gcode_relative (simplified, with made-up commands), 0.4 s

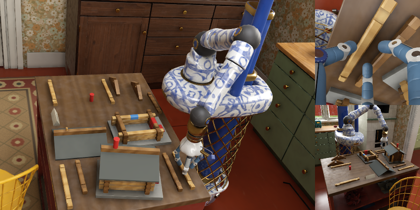R 252 405 49, 0 0 -100, 100 1 0, 38, tips 0 -27 147, 23 13 146, -23 14 146. Base. Camera 876 1330 1077, -36 -74 -57, -93 32 17

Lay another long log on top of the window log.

G91 G1 X-0.6 Y0.3 Z-0.9 A0.1 B-0.5 C0.0 S37.7
